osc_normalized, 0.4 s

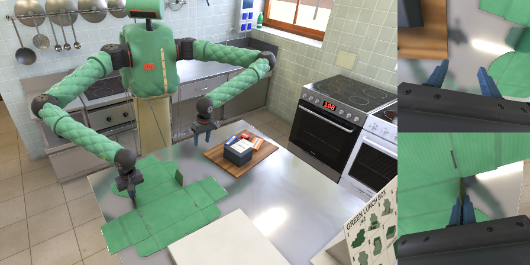R 881 -315 55, 0 0 -100, 19 -98 0, 2. L 723 83 139, 1 -6 -100, 20 -98 6, 60. Base. Camera 1715 -339 938, -76 31 -57, 37 93 1

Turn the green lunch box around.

[-0.109, -0.075, 0.006, 0.002, -0.002, 0.137, 1.00, 0.001, -0.001, 0.000, 0.000, 0.000, 0.000, -0.08, 0.000, 0.000, 0.000]
